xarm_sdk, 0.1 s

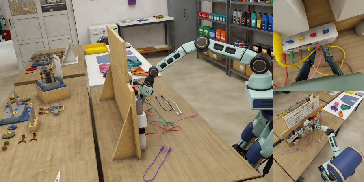R 798 32 72, 44 19 -88, 39 -92 -1, 28. Base. Camera 365 1752 855, 22 -91 -34, -97 -20 -10
arm.set_servo_cartesian([798.4, 32.4, 71.8, -179.6, -28.9, 22.7])
arm.set_gripper_position(170)
base.move(0.0, 0.0, 0.0)

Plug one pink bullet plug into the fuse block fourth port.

arm.set_servo_cartesian([780.6, 24.3, 90.8, -179.6, -28.9, 22.7])
